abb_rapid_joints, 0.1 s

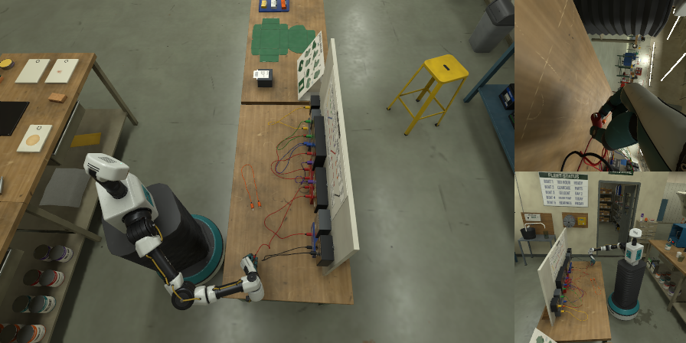R joints 9 63 77 120 -89 -152, 418 -437 58, 65 40 -65, -53 85 0, 2, tips 15 35 124, 16 60 125, 7 45 62, -10 43 56, -22 42 51. Torso joints 324. Base. Camera 374 -727 1562, 17 44 -88, 89 -45 -5
MoveAbsJ [9.3,62.5,76.6,120.3,-88.7,-152.0], vmax, fine, tool0;
g_MoveTo 2.2;
Set_thumb [15.5,35.1,123.9];
Set_index [15.6,59.9,125.0];
Set_middle [6.5,44.8,62.5];
Set_ring [-10.0,43.3,56.1];
Set_little [-21.9,42.3,50.6];
Set_torso [324.5];
Set_base [0.0,0.0,0.0];

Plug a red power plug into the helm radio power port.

MoveAbsJ [11.0,59.0,72.4,116.7,-93.7,-156.6], vmax, fine, tool0;
g_MoveTo 0.0;
Set_thumb [20.4,68.6,107.2];
Set_index [22.5,27.9,108.0];
Set_middle [6.4,44.2,63.3];
Set_ring [-9.9,42.8,55.9];
Set_little [-21.4,42.0,50.8];
Set_base [-0.1,0.0,0.0];
